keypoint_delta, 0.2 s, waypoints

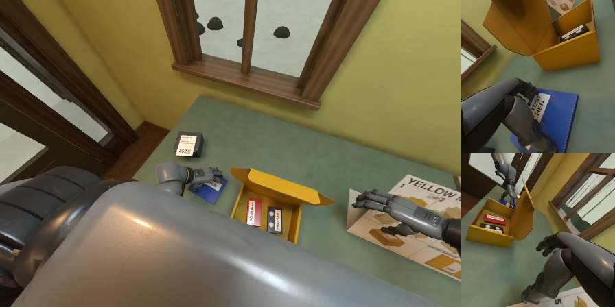R 436 506 68, -9 99 11, -62 -15 77, 82, tips 17 -2 124, 28 96 124, 6 96 124, -17 96 121. L -100 669 224, 2 100 2, -92 3 -38, 96, tips 19 10 122, 29 -106 123, 6 -107 124, -18 -107 121. Base. Head 21 60. Camera 694, 0 87 50, 100 0 0

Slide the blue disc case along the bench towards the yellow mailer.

R499500501504500496498499503t500500500i500500500m500500500r500500500 L478509468501499497500499500t502499500i500500500m500503501r500500500 B500500500
